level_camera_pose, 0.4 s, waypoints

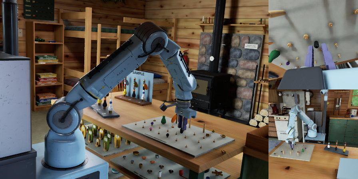R 232 390 1219, -1 100 -1, 45 0 -89, 21. Base. Camera 432, 1 19 98, 100 -6 0
R558597555499600499545500411021 B500500500

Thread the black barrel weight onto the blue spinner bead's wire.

R558601554
